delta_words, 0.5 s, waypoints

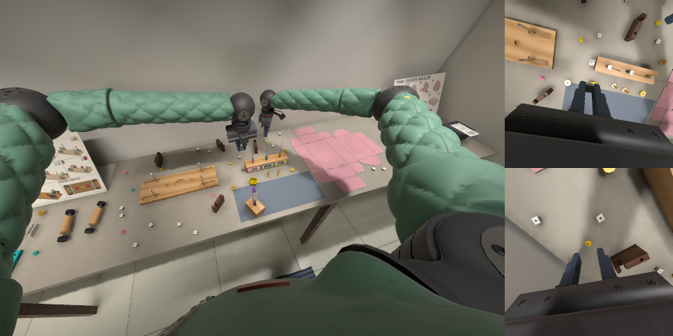R 82 623 807, 0 100 0, -23 0 -97, 31. L -46 487 532, -5 98 17, 95 0 30, 13. Base. Head -17 49. Camera 696, 0 76 65, 100 0 0

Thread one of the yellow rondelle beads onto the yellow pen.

R right 1 down 36 ccw 1 L left 1 down 1 close 4 B500500500 E500500
